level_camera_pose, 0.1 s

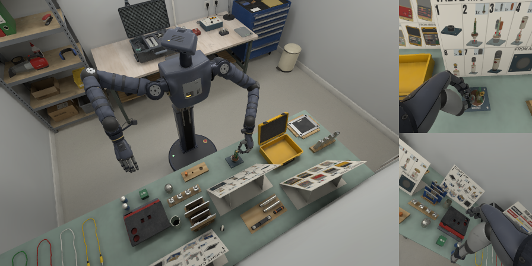R -374 928 479, 0 100 0, 46 0 -89, 96, tips 15 -12 123, 21 106 124, 4 106 125, -13 107 122, -28 104 102. L 257 1229 698, -54 83 -13, -66 -32 68, 10, tips 15 -34 124, 24 -60 126, 6 -59 125, -10 -43 56, -22 -41 51. Base. Camera 2153, -2 82 57, 100 3 0
R407732370500600500546500411096t500500500i500500500m500500500r500500500l500500500 L564807424446583487434468568010t500500500i500500500m500500500r500500500l500500500 B500500500

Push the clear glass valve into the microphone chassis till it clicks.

L564807424446583487434468569000t502482494i498511496m500507497
